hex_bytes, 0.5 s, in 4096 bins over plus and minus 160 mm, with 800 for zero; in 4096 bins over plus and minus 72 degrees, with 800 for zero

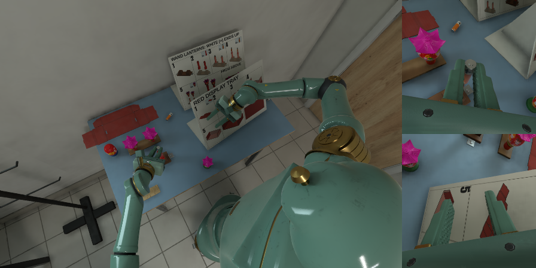R 80 814 427, -62 75 -24, -74 -46 49, 42. L -159 821 292, 18 53 83, 98 -1 -21, 13. Base. Camera 997, 3 91 41, 100 -3 0

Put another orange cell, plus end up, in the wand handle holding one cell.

8008008008008008009E672C7C388A7FD7F97FFFFF800800800
